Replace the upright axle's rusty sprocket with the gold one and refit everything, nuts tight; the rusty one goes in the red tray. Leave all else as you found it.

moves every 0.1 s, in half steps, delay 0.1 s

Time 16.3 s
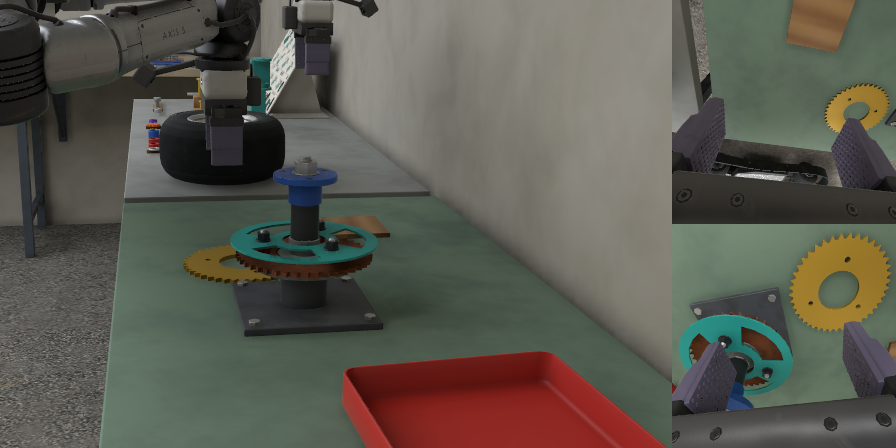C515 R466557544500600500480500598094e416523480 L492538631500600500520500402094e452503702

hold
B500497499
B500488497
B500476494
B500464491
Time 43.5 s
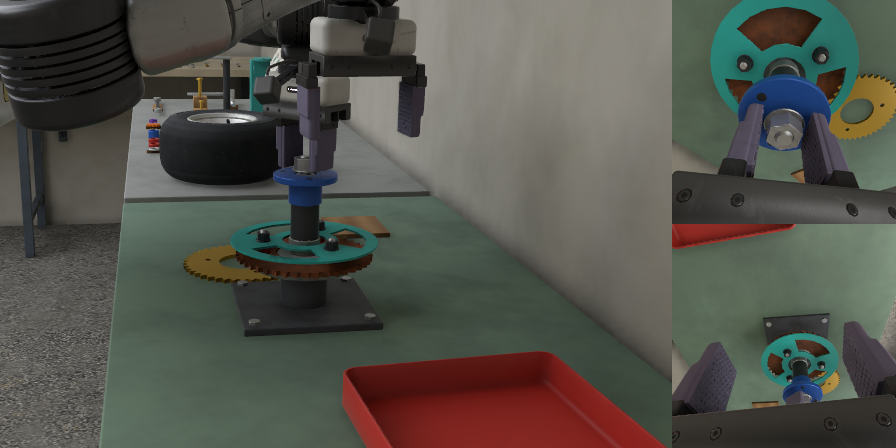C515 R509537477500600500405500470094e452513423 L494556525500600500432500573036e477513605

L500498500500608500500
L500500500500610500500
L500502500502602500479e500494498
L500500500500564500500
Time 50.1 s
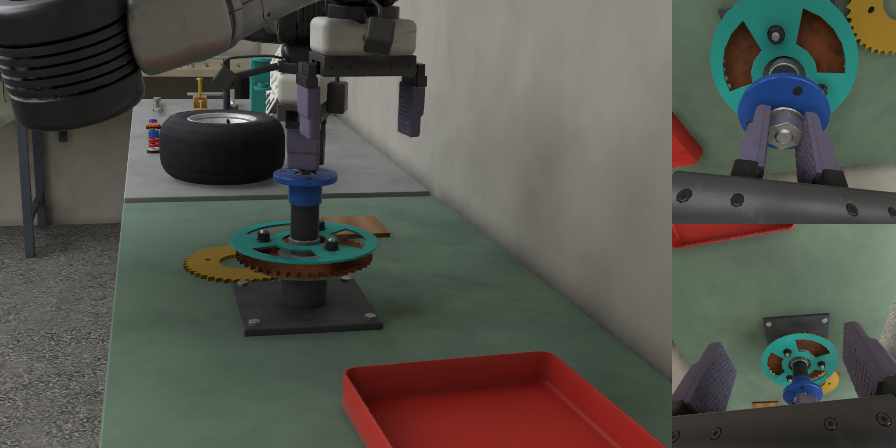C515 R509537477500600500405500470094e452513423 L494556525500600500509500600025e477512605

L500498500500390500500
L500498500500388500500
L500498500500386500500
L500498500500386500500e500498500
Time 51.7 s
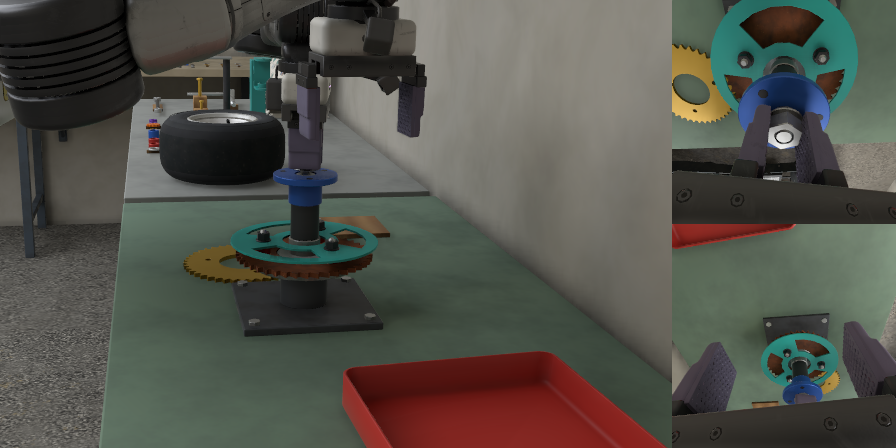C515 R509537477500600500405500470094e452513423 L494555525500600500518500402025e476518604

L500494500500386500500
L500494500500394500500
L500494500500434500500
hold
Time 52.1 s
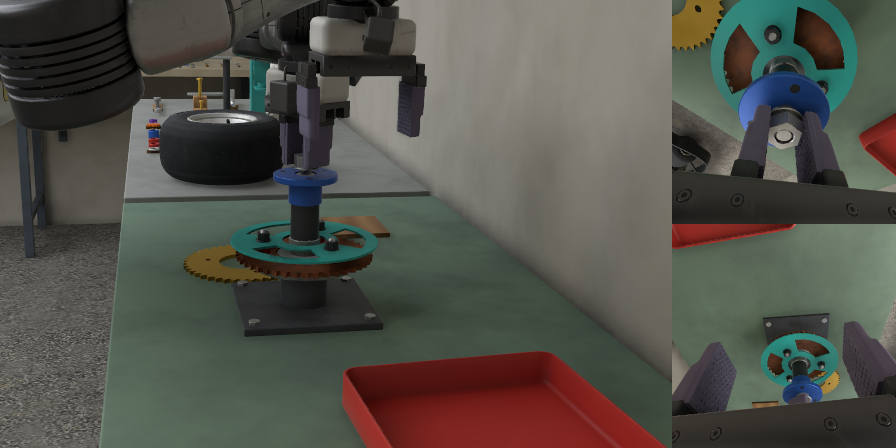C515 R509537477500600500405500470094e452513423 L494554525500600500583500444025e476520604

L500502500500496500500
hold
hold
L500480500
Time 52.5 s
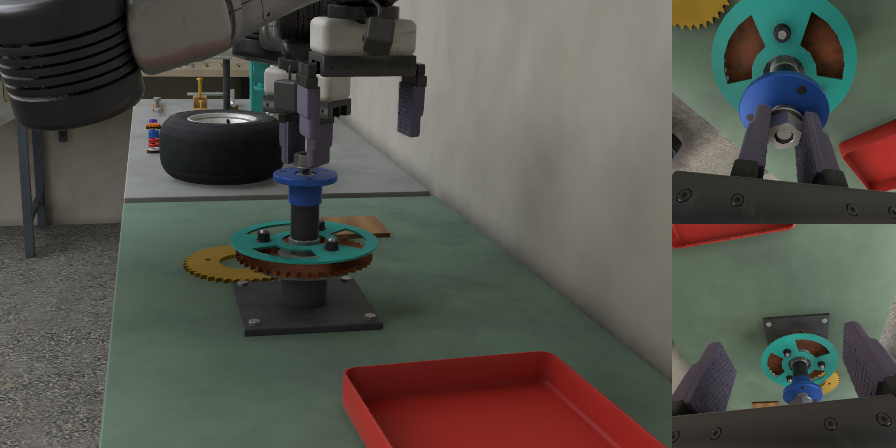C515 R509537477500600500405500470094e452513423 L494555525500600500585500448025e476520604

L500462502500502500500
L504460518500508500500
L508474537502514500500
L510504559500520500500e502494556
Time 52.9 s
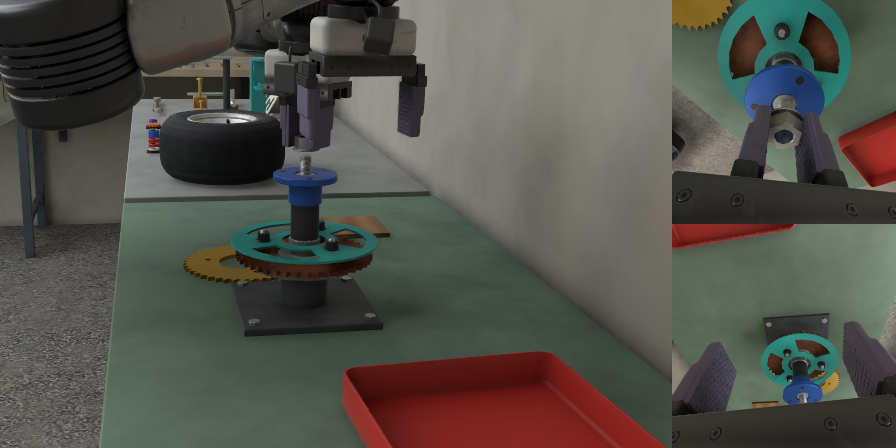C515 R509537477500600500405500470094e452513423 L494548527500600500583500444025e477516607

L512534577500526500500e498514575
L515552591500532500500e491528587
L516558597500536500500
L518556599500536500500
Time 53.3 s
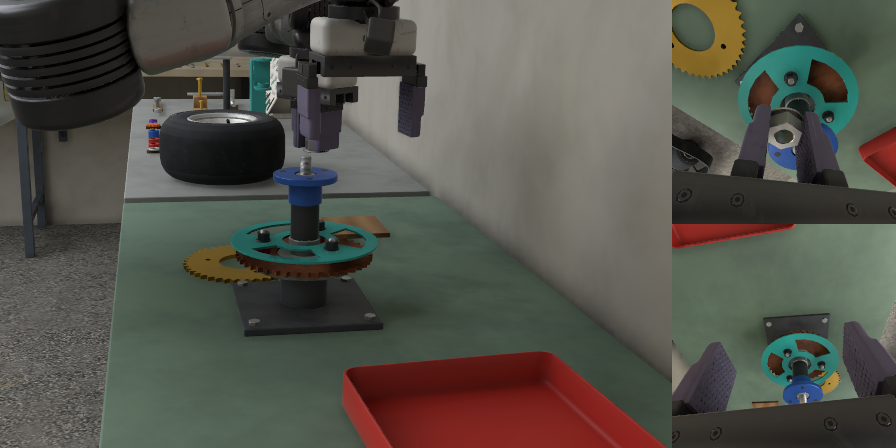C515 R509537477500600500405500470094e452513423 L498556545500600500569500428025e475521626

L518558601502536502500
L518558601502538500500
L516558599500536500500
L516562597500534500500
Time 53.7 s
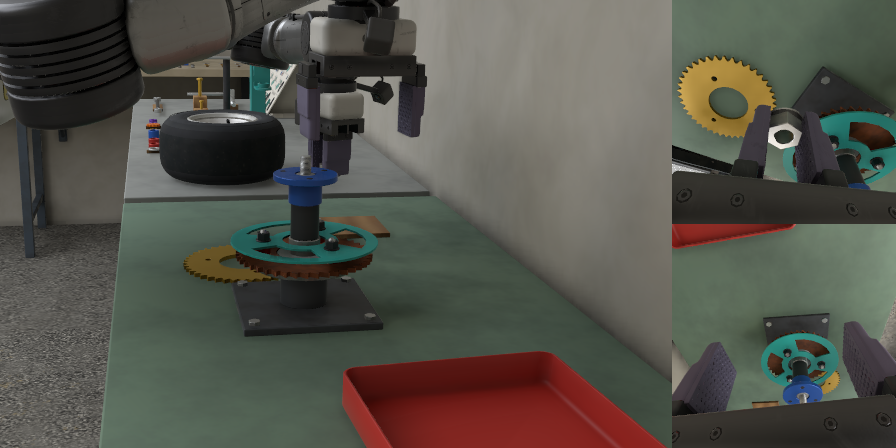C515 R509537477500600500405500470094e452513422 L502569567500600500546500411025e469527644

L515566589500532500500
L511576571500528500500e471522547
L510584553500520500500e477526529
L507586531500512500500e483532512
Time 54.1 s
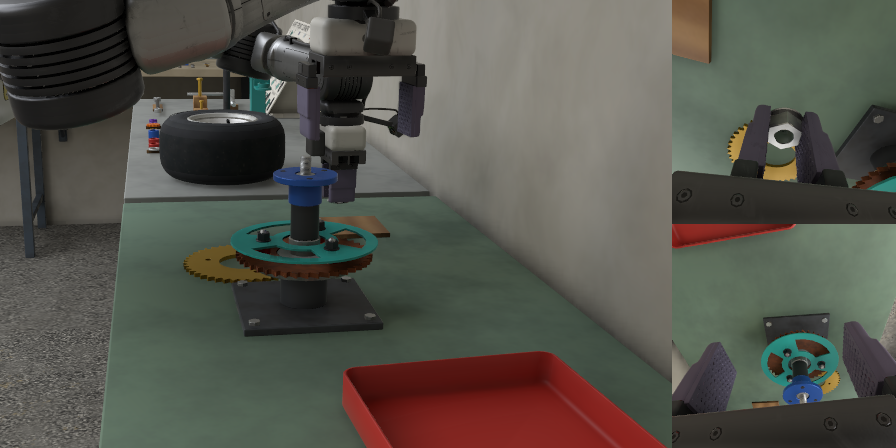C515 R509537477500600500405500470094e452513423 L505585585500600500525500403025e462533655

L504582516500506500500
L501560506
L500534502
L502516500
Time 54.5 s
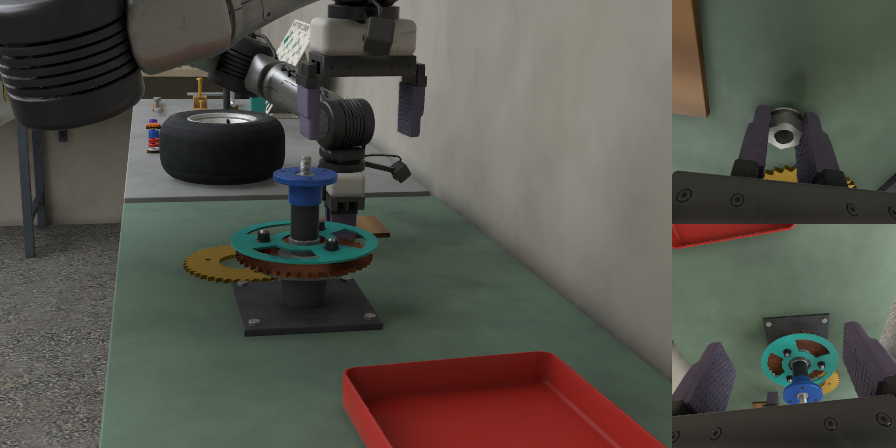C515 R509537477500600500405500470094e452513423 L505600588500600500521500402025e460539655

L500506500500500500519
hold
L500500500
hold
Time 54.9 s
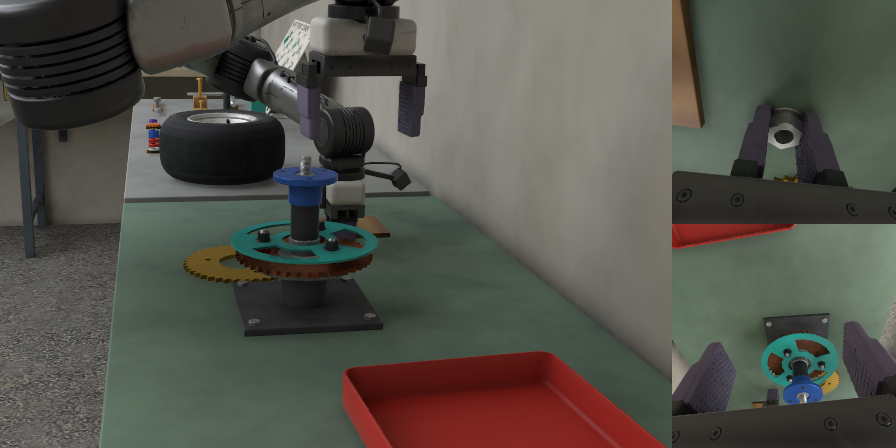C515 R509537477500600500405500470094e452513423 L505601588500600500521500402034e460539654

hold
hold
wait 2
L500482500
L500460500500502500540
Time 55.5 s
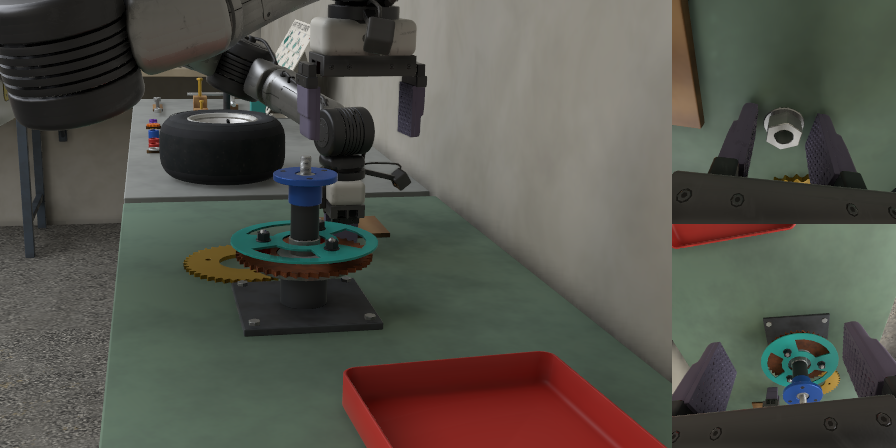C515 R509537477500600500405500470094e452513423 L505601588500600500521500402044e460538655

L500434496500502500540
L499414490500504500540
L496404478500508500540e518452496
L495406468500514500540e523450486
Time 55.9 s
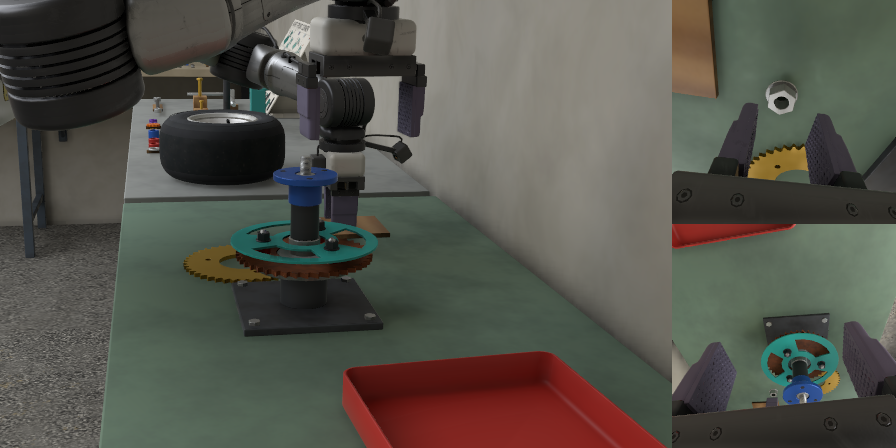C515 R509537477500600500405500470094e452513423 L505585587500600500518500402050e463530656

L493412450500522500539e527454471
L489418437500528500500
L486430423500532500500
L485438413500536500500
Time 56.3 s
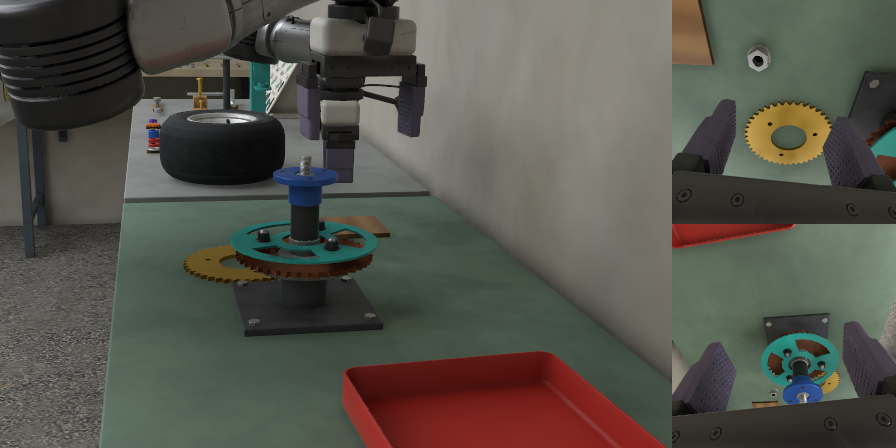C515 R509537477500600500405500470094e452513423 L503566575500600500501500400086e469521647

L484446405500540500500
L484448403500542500500
L484450403500542500500
L484452403500542500500
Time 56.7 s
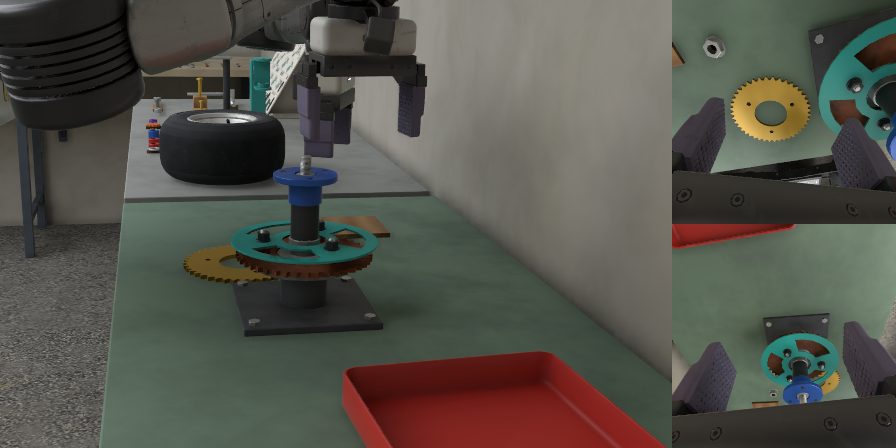C515 R509537477500600500405500470094e452513423 L499554554500600500470500405094e475515629

L482452403500542500500e515464412
L484460405500540500500e509464415
L485492411500538500500
L486530421500534500500
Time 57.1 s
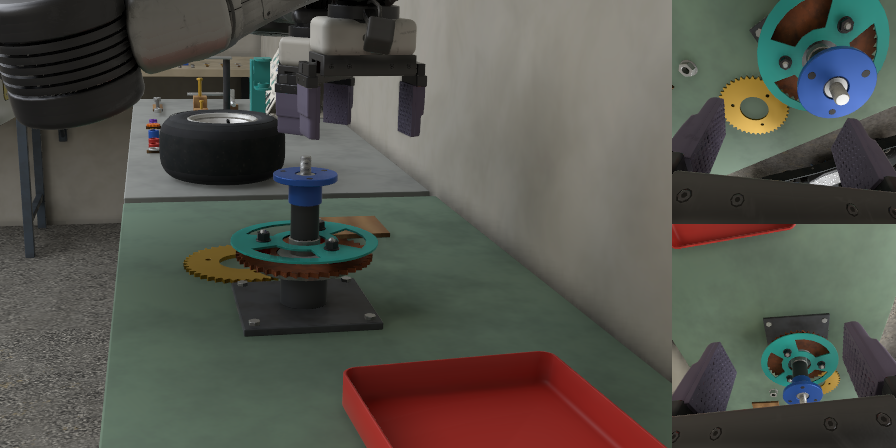C515 R509537477500600500405500470094e452513423 L496545533500600500442500419094e477509610

L491558453500520500500
L496570484
L500556502
L500534504
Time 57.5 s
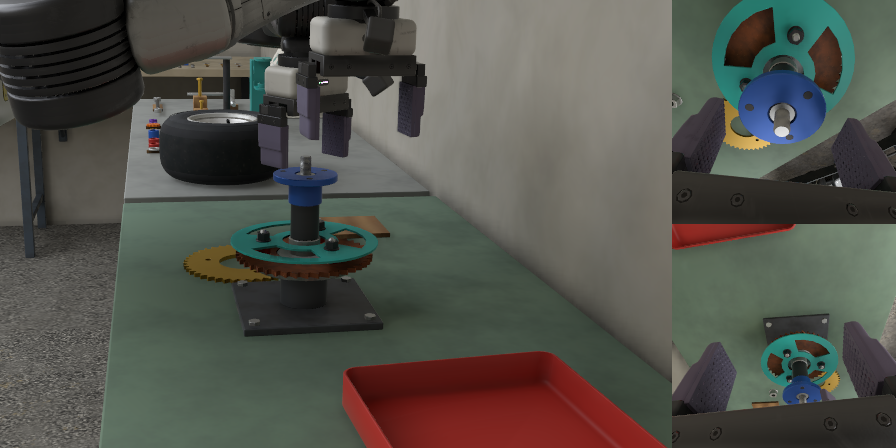C515 R509537477500600500405500470094e452513423 L494557524500600501432500427094e476516604

L502516500
L500508500498500500476
L500502500
L500500500500500500500
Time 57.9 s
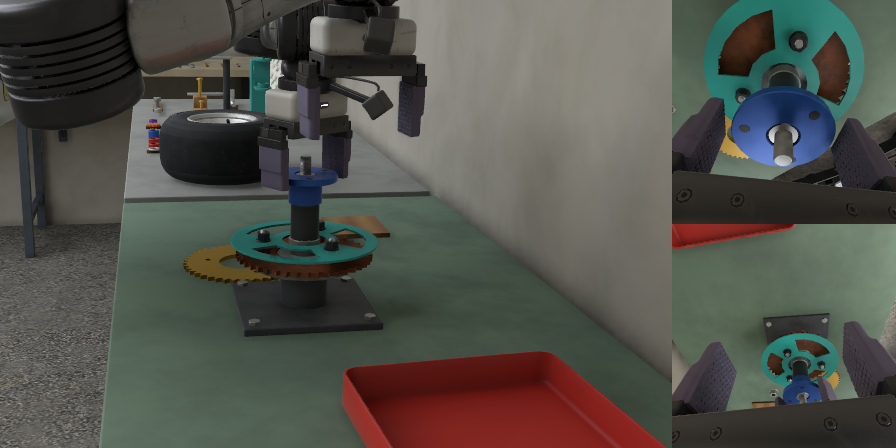C515 R509537477500600500405500470094e452513423 L494561525500600500432500427094e476518605

hold
L500500500
hold
hold
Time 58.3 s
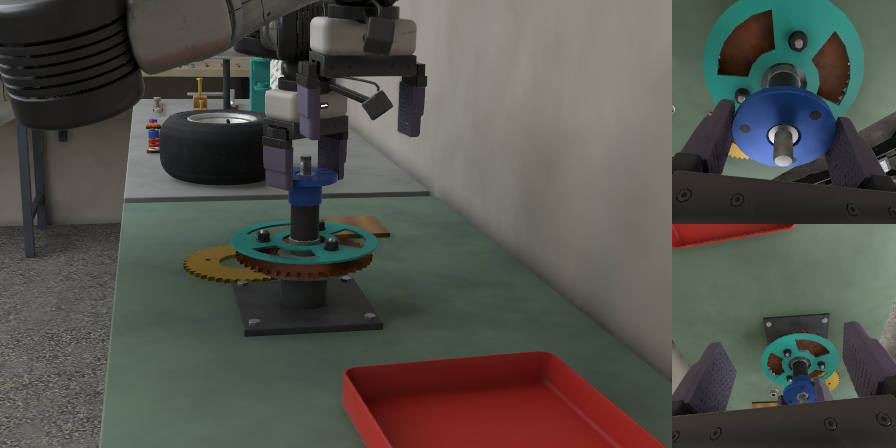C515 R509537477500600500405500470094e452513423 L494561524500600500432500427078e476518604

hold
L500482500
L500458500
L500430500
L502414504
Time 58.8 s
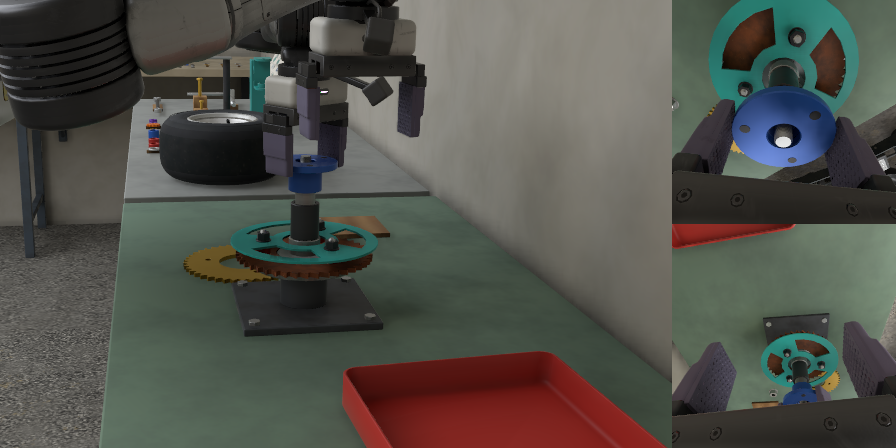C515 R509537477500600500405500470094e452513423 L494552525500600500432500427078e477514604

L515424525e504450520
L529450549
L542488572
L549520585
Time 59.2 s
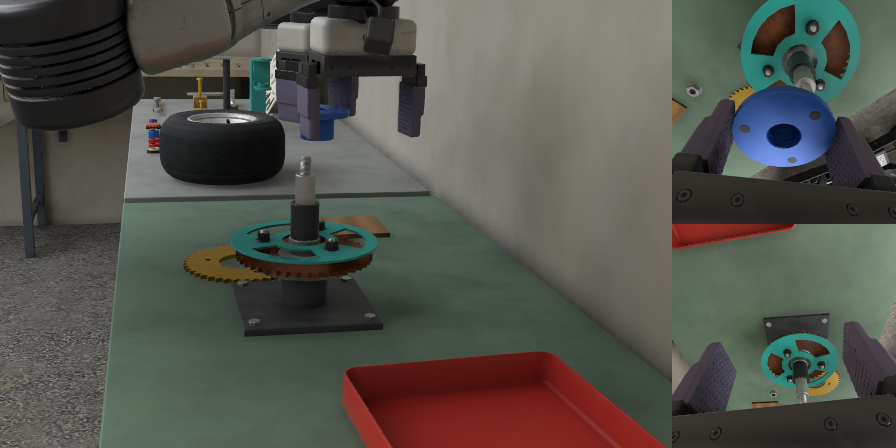C515 R509537477500600500405500470094e452513423 L500541534500600500432500427078e477507612

L554538593
L556542597
L556544597
L556544599
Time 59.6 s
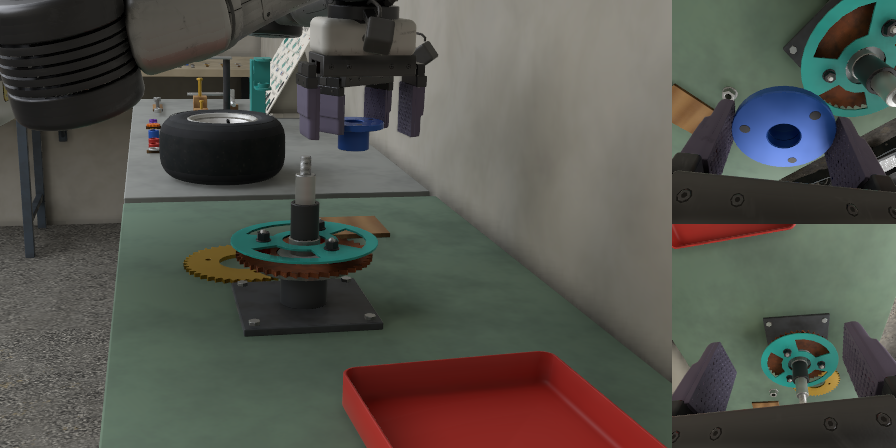C515 R509537477500600500405500470094e452513423 L512550555500600500432500427078e475513628

L556542599
L556542597e483512554
L554548595e486510544
L551552589
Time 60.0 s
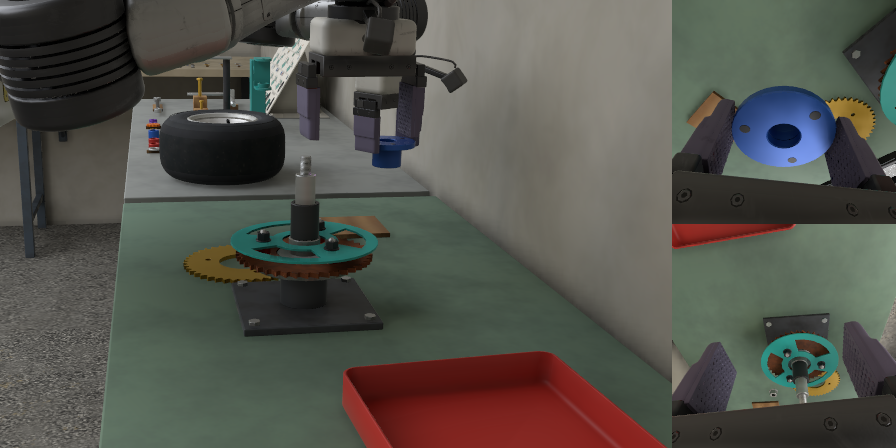C515 R509537477500600500405500470094e452513423 L524561577500600500432500427078e472516640

L546564578
L537576563
L527584545
L520588534
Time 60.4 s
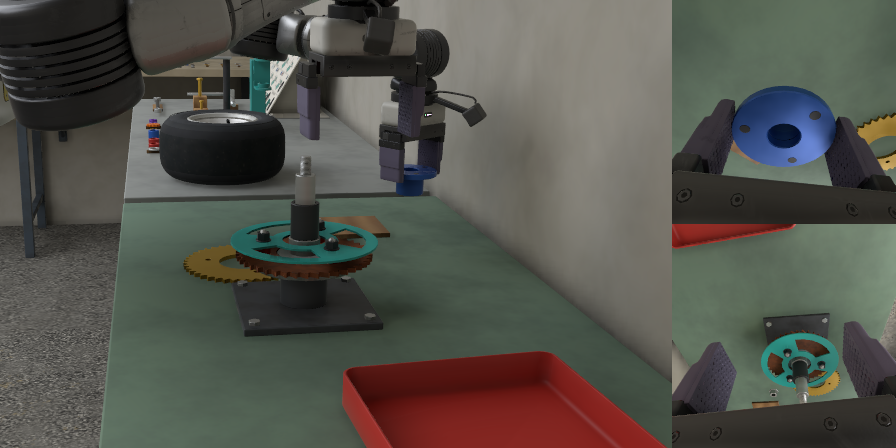C515 R509537477500600500405500470094e452513423 L533577591500600500432500427078e470524643

L512586519
L507578507
L502558502
L500534500
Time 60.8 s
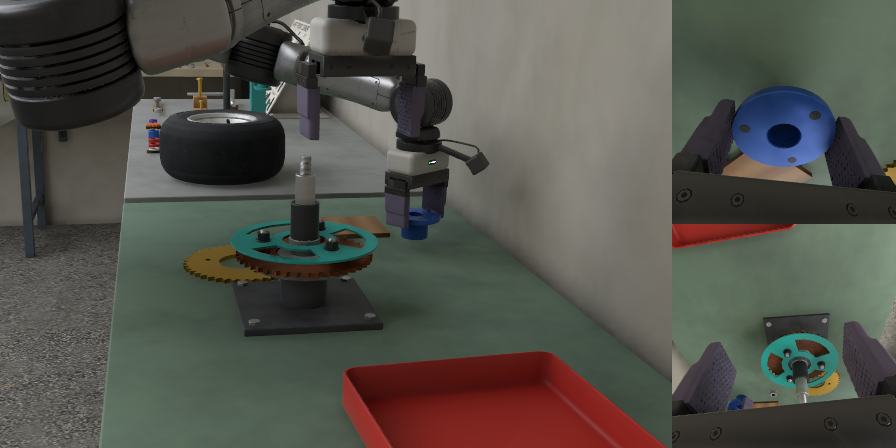C515 R509537477500600500405500470094e452513423 L535594594500600500432500427078e469533640

L500514500
L502504500500500500516
hold
L500500498
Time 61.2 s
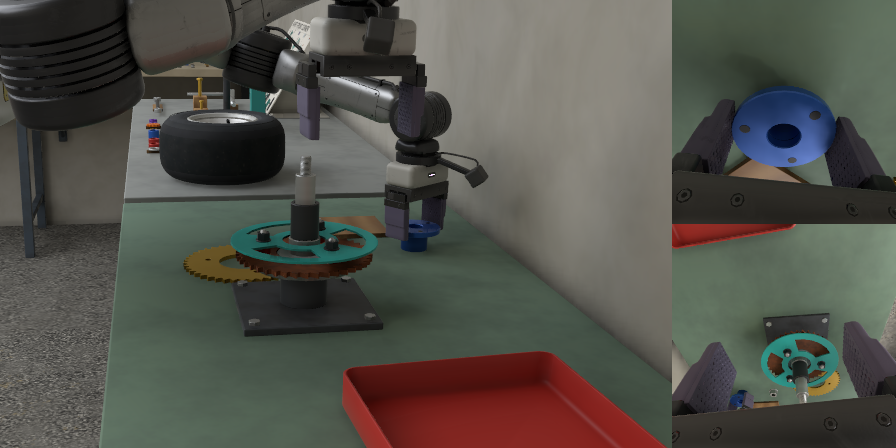C515 R509537477500600500405500470094e452513423 L535596594500600500432500427078e469534640

hold
hold
hold
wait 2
L500482500e503482506
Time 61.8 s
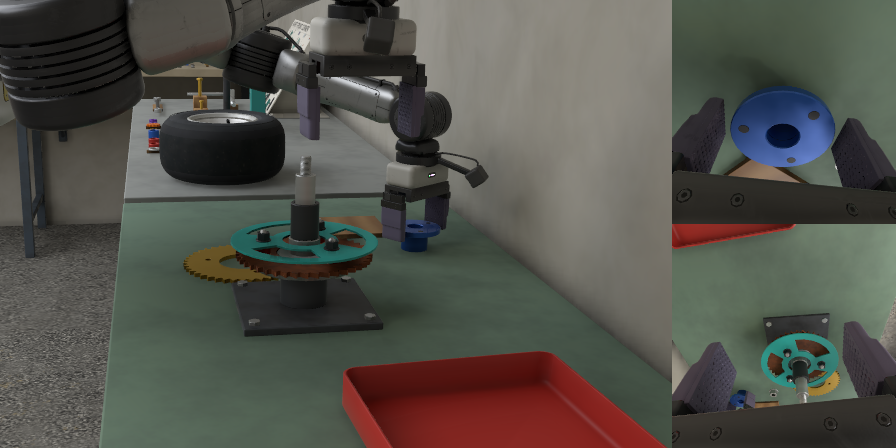C515 R509537477500600500405500470094e452513423 L535596594500600500432500427094e469534639

L498460498500502500460
L493444489500512500460
L485444475500524500460
L473452453500540498500
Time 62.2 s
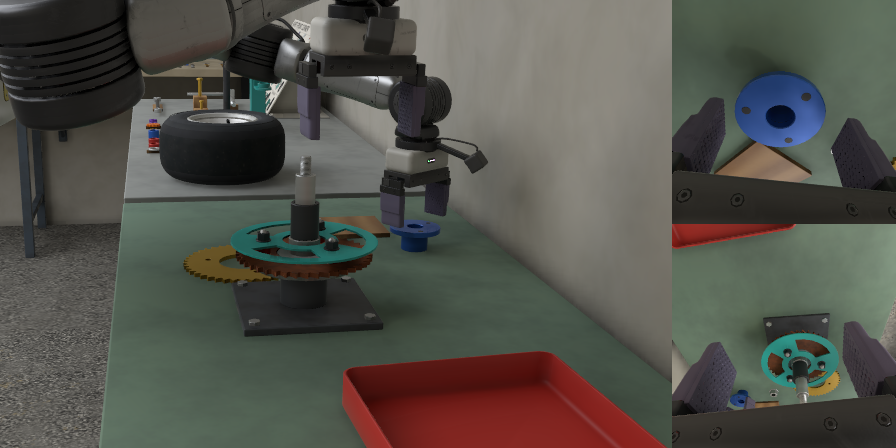C515 R509537477500600500405500470094e452513423 L534587592500600500427500431094e469528642

L461464436498552498460
L456468426498562500460
L454470422498566500460
L452468421496568500466e512482477
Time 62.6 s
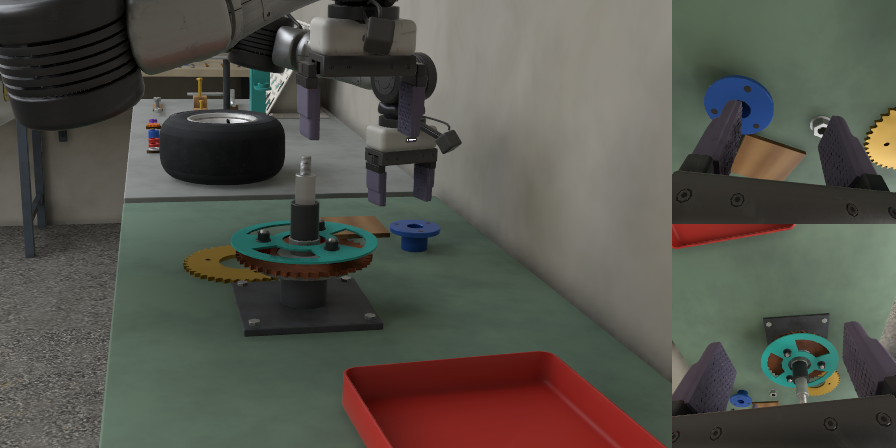C515 R509537477500600500405500470094e452513423 L525578578501600499406501467059e471525639

L452468421496568500500
L454466420496568500500
L452468423498566502500
L452466423498568500500
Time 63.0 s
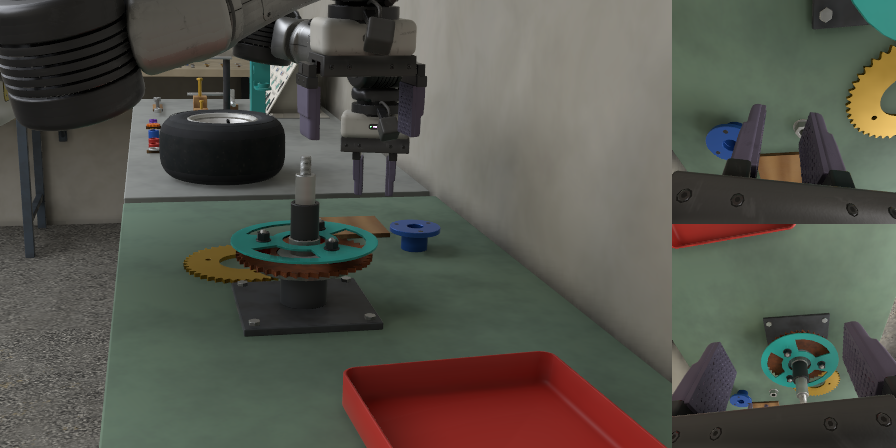C515 R509537477500600500405500470094e452513423 L514571561499600496402500519029e474522632

L452468423496568500500
L456472428496560502500
L464480439498552502500e509482455
L471504455500540502500e506494461
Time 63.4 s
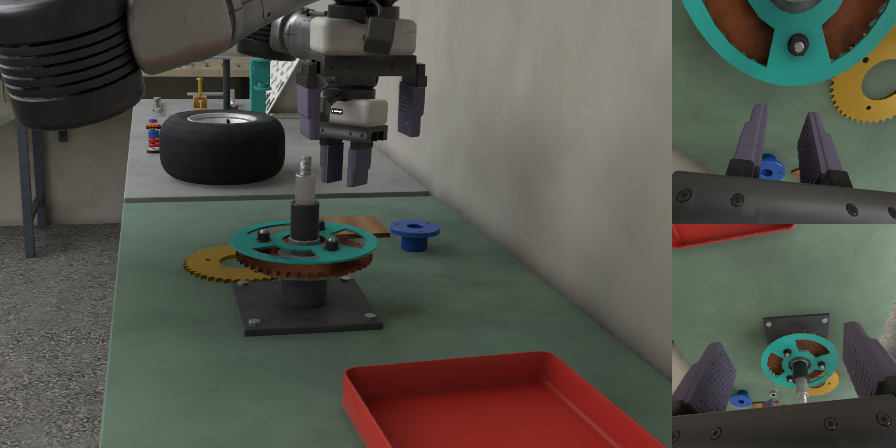C515 R509537477500600500405500470094e452513423 L504565545496600495422500562029e476519622

L481526470500526502500
L488536483498514500500
L497528494
L500516502500500500500
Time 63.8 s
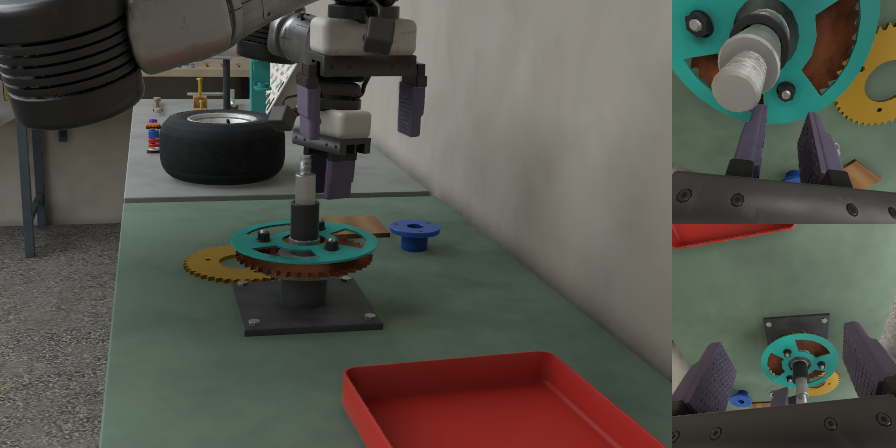C515 R509537477500600500405500470094e452513423 L500570539495600495434500575029e476522618

L502506502
L500502500
hold
L500500500
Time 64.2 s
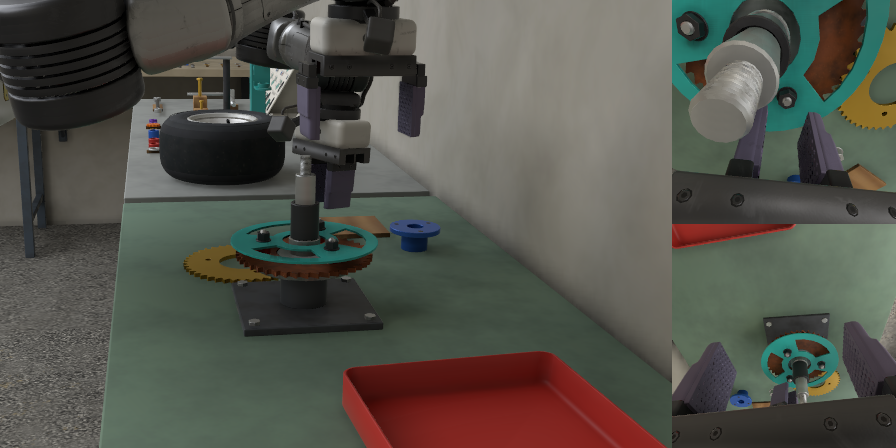C515 R509537477500600500405500470094e452513423 L500571539495600495434500575029e476522618

hold
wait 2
L500516500500498500500
L498530500
L498534500
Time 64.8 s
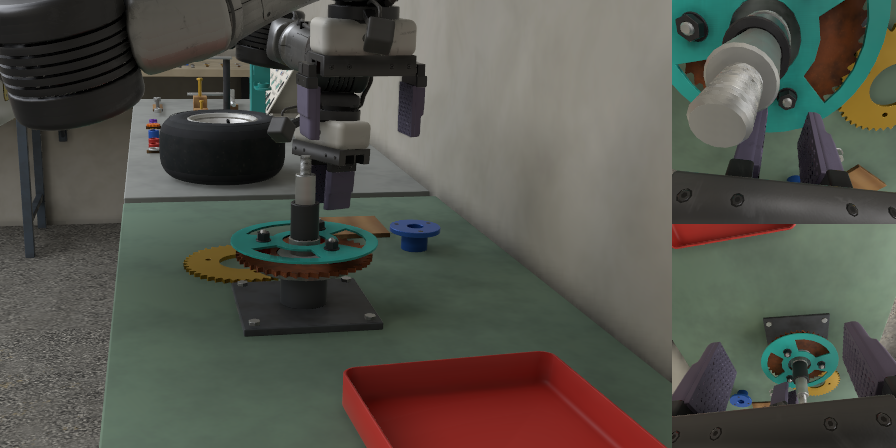C515 R509537477500600500405500470094e452513423 L500574539495600495433500575029e475524618

L500528500500500500478
L500516500
hold
hold
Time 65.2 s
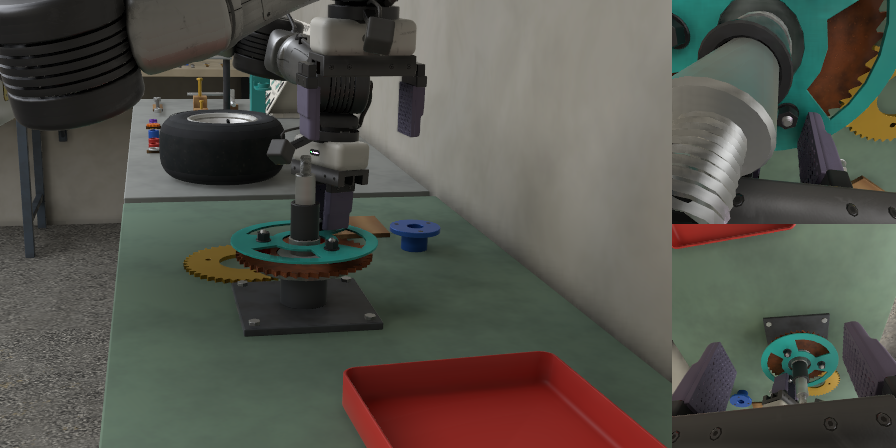C515 R509537477500600500405500470094e452513423 L500578539495600495433500575029e475526618

hold
hold
hold
hold
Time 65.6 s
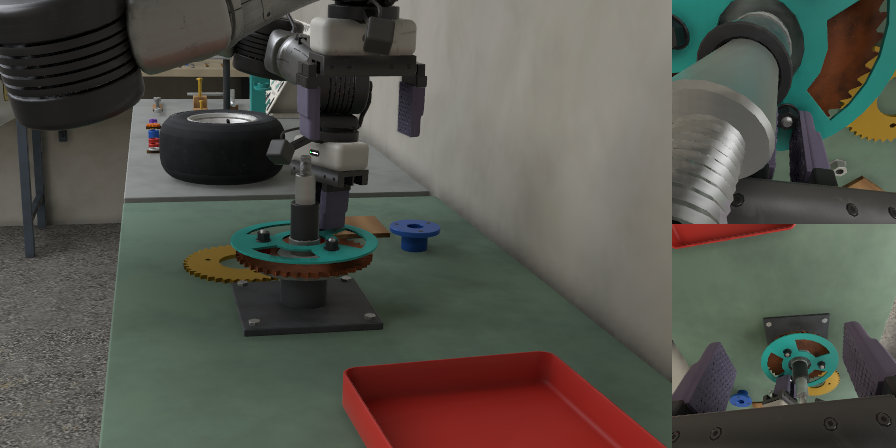C515 R509537477500600500405500470094e452513423 L500578539495600495433500575014e475526618

L500500500500496500500
L500500500500486500500
L498500502500470500500
L496500502500442500500
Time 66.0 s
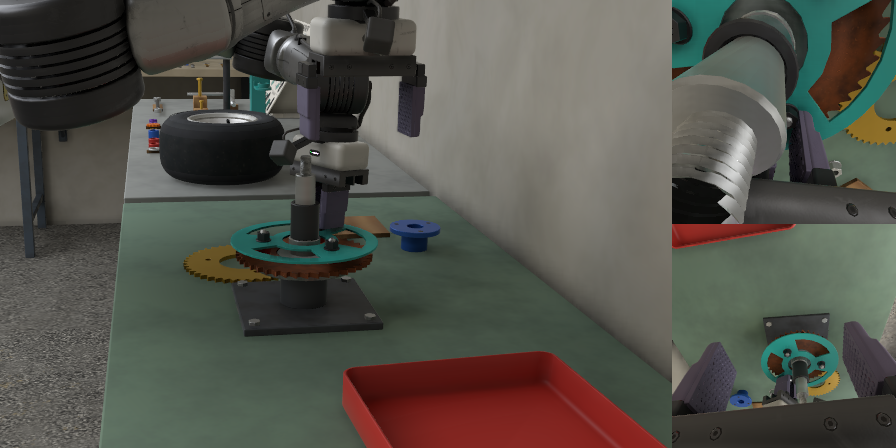C515 R509537477500600500405500470094e452513423 L500578539496600495425500566014e475527618

L494500505500418500500e497506514
L492500503498408500500
L490500501498406500500
L490500499500406500500
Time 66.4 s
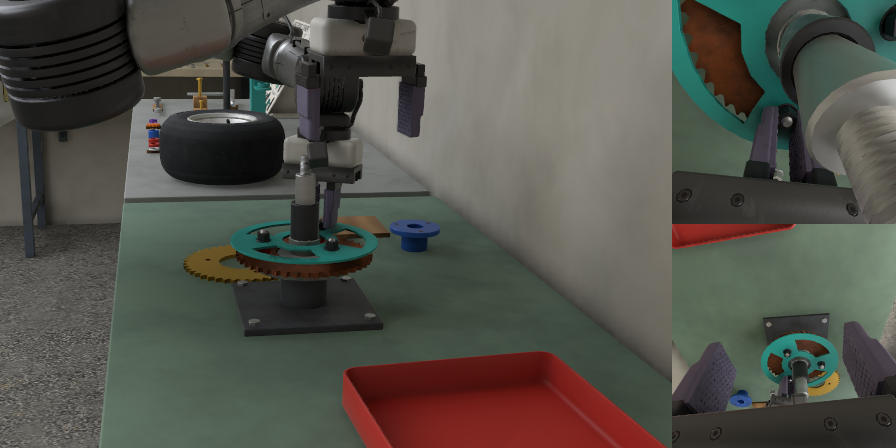C515 R509537477500600500405500470094e452513423 L498578540500600493400500506014e474529621

L490498499500406500500
L492500497500406500500e498508498
L491500495500412500500
L496500496500446500500
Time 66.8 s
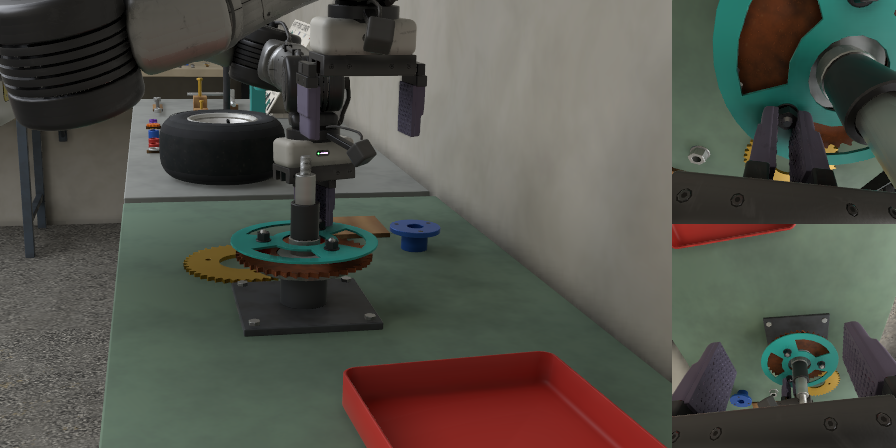C515 R509537477500600500405500470094e452513423 L496578539504600495420500440014e473532621

L498500498500482500500
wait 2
L500500500500500500510
L500500500500500500509
hold
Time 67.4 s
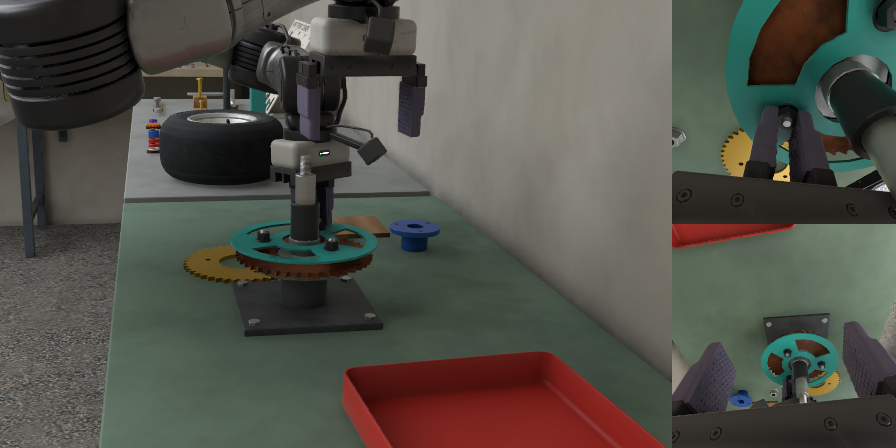C515 R509537477500600500405500470094e452513423 L496578539505600495425500434014e473532621

hold
hold
hold
L500500500500508500500
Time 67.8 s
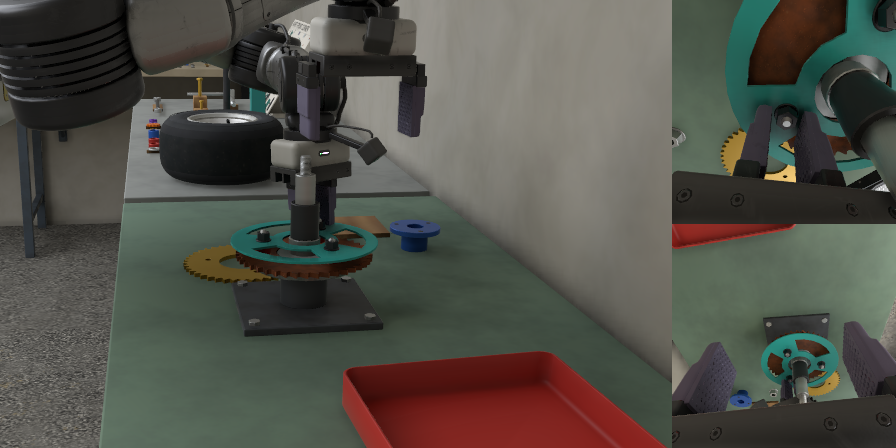C515 R509537477500600500405500470094e452513423 L496578539505600495425500434023e473532621

L504500502500548500500
L509500505500588500500
L511498505500606500500
L510498501500610500500
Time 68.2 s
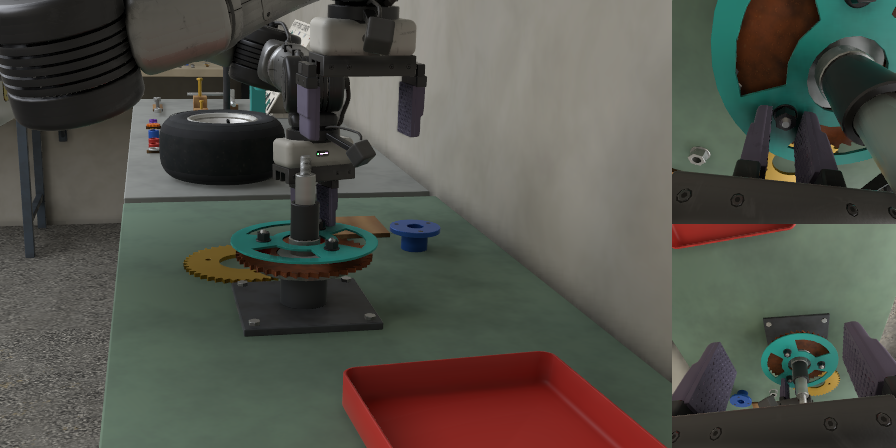C515 R509537477500600500405500470094e452513423 L497578540502600493404500473023e474530621

L510500499500610500500e505480493
L510502497500610500500e507480485
L512500495500610500500
L509500493500610500500
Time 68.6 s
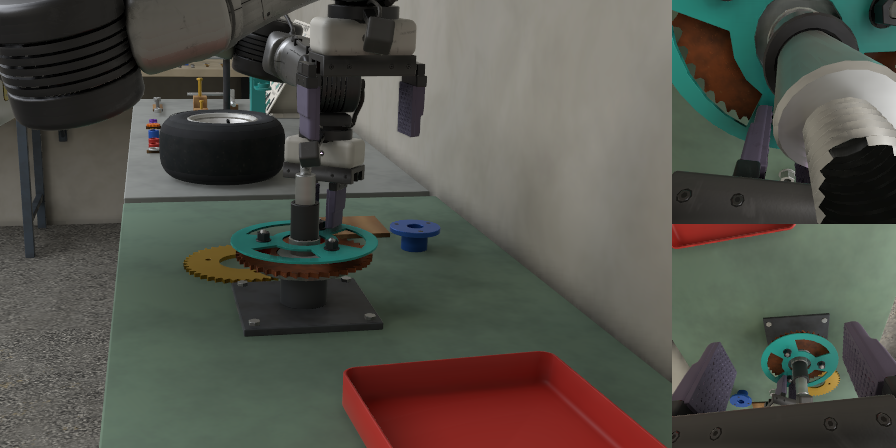C515 R509537477500600500405500470094e452513423 L499578539496600494416500554023e475526619

L505498491500610500500
L505498489500602500484
L503500494500564500500
hold
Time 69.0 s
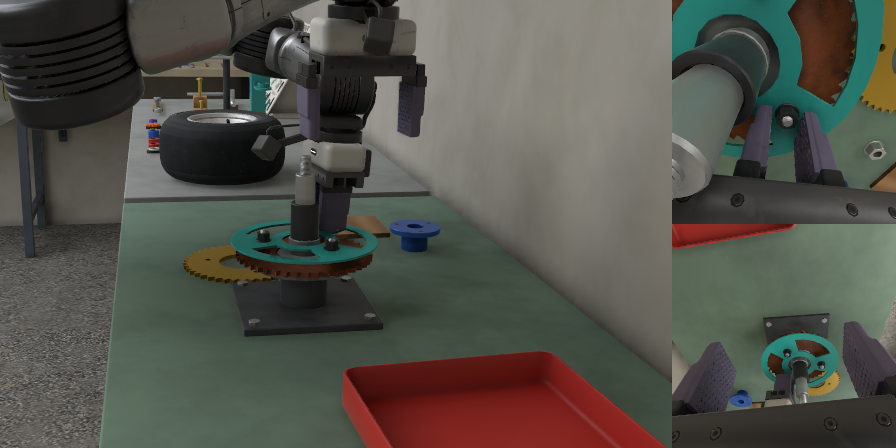C515 R509537477500600500405500470094e452513423 L501578537493600498477500597023e475525614

hold
hold
hold
L500500500500492500500
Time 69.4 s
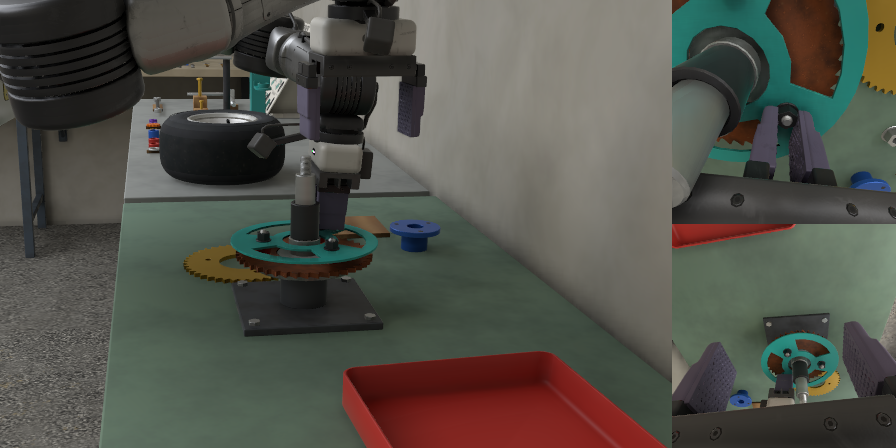C515 R509537477500600500405500470094e452513423 L501578538493600499480500598014e475525614

L498500504500454500500e499500512
L497500506500412498500
L495500507500394498500
L493500507500392500500e496508523
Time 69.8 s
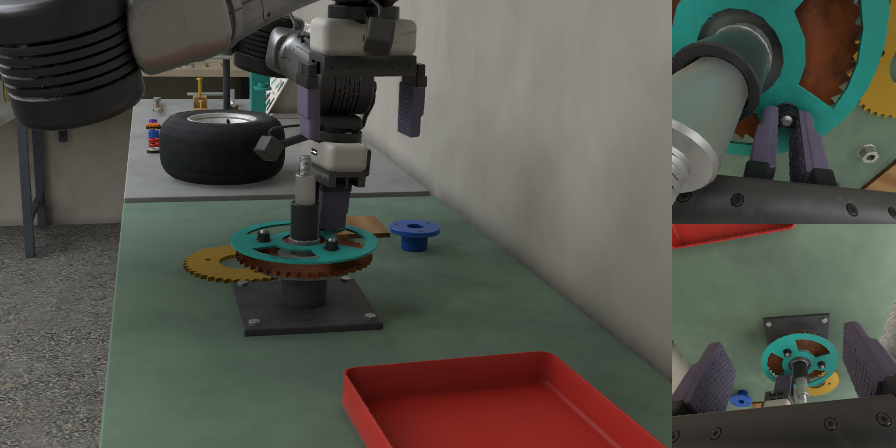C515 R509537477500600500405500470094e452513423 L500578539495600496440500580014e475526618

L490500505500390500500e496510519
L490500503500390500500e495512515
L488500499500390500500e495514511
L490500497498390500500e497512506
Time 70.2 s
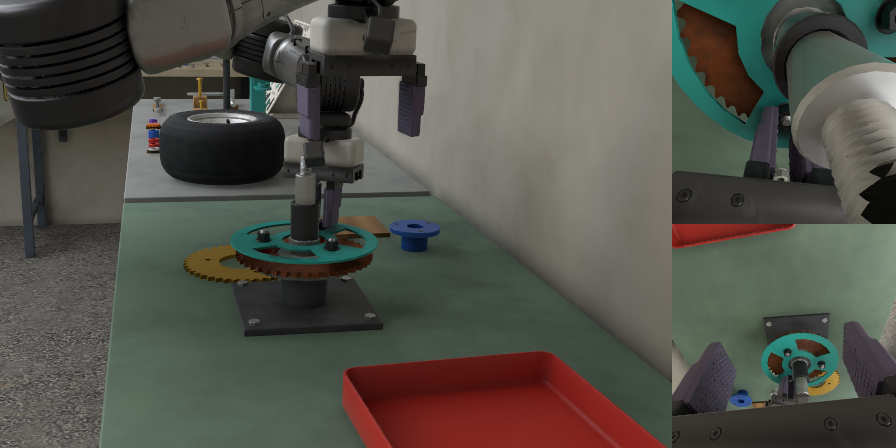C515 R509537477500600500405500470094e452513423 L498578540499600493400500509014e474529621

L489500495498390500500
L491500495500398500510
L493500495500436500509
hold
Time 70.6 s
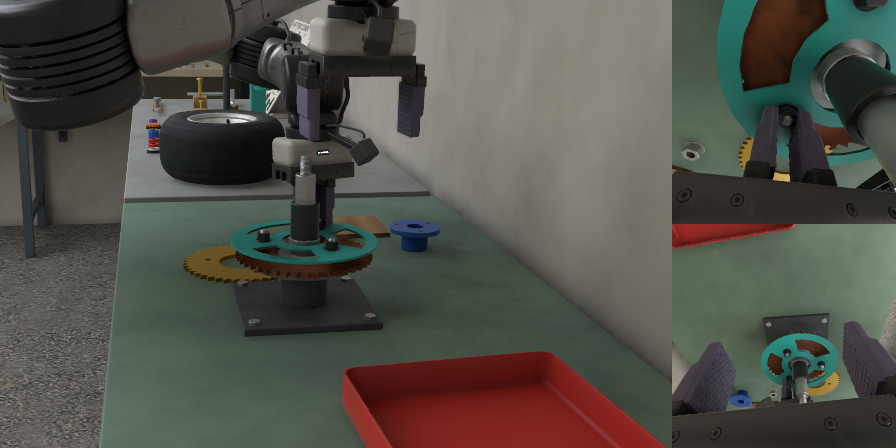C515 R509537477500600500405500470094e452513423 L496578539505600495422500437014e473531621

hold
L500500500500500500500
hold
L502500502500508500500
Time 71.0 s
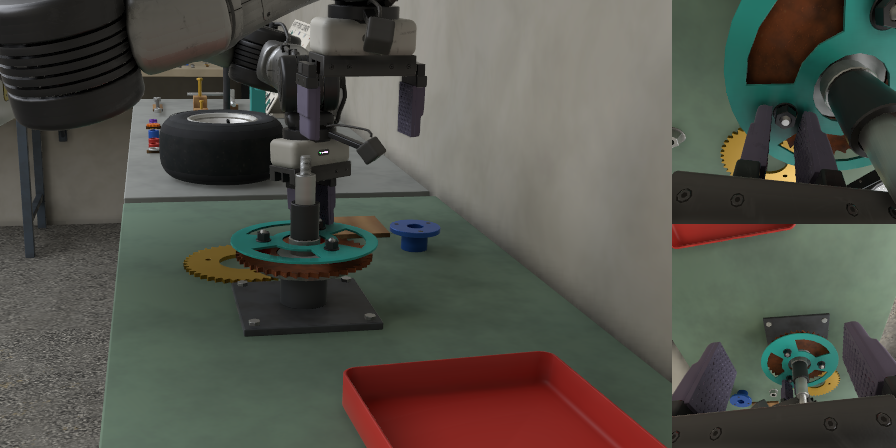C515 R509537477500600500405500470094e452513423 L496578539505600495425500434023e473532621

L504500502500546500500
L508500503500588500500
L511500505500608500500
L510500503500610500500
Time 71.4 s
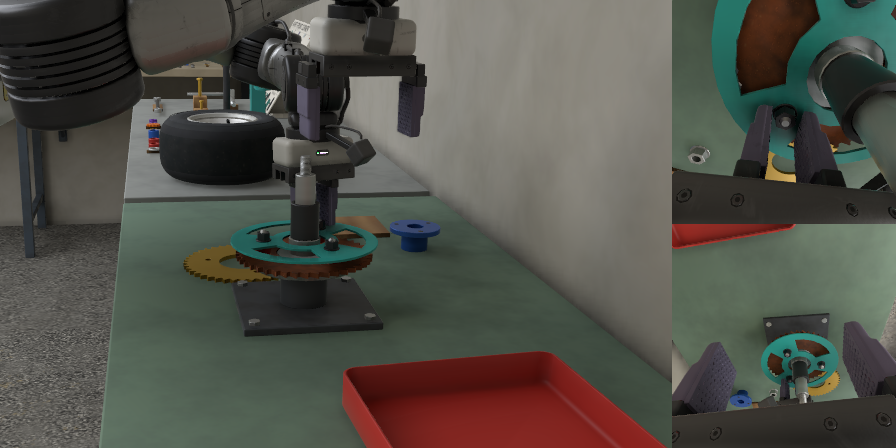C515 R509537477500600500405500470094e452513423 L497578540502600493404500473023e474530621

L510500499500610500500e505480493
L512500495500610500500
L512500495500610500500
L507500493500610500500
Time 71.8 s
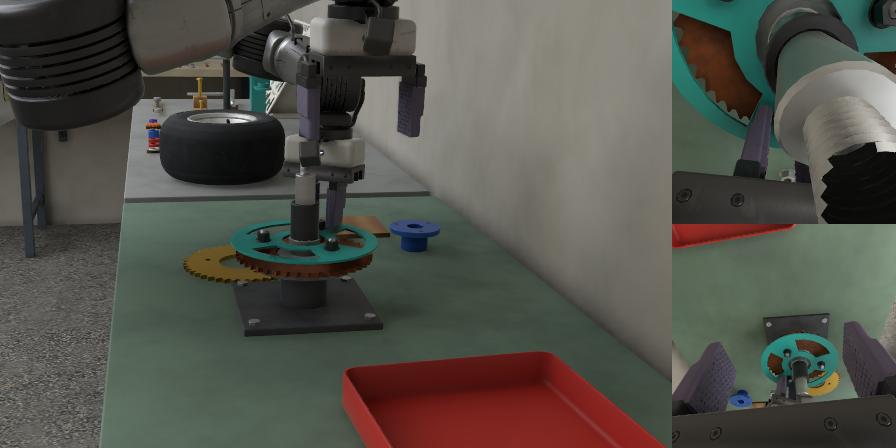C515 R509537477500600500405500470094e452513423 L500578539496600494416500554023e475526619

L505500491500610500500
L505500491500602500484
L503500494500564500500e503488486
hold
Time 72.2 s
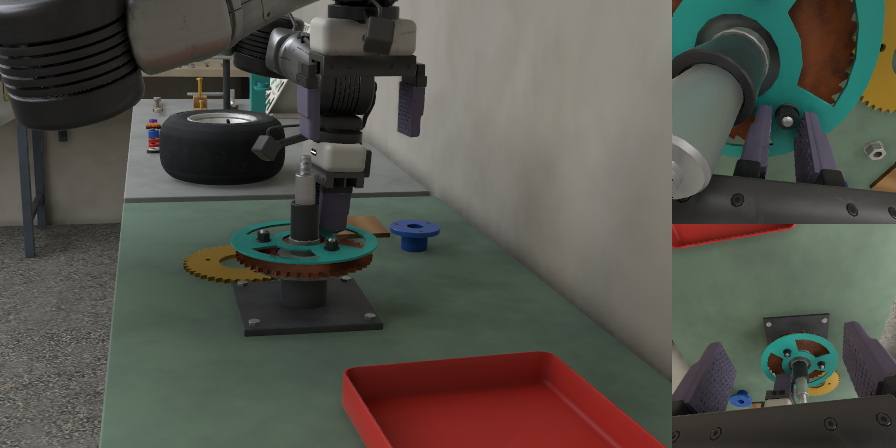C515 R509537477500600500405500470094e452513423 L501578537493600498476500597022e475524614

hold
L500500498500500500500
hold
L500500500500492500500
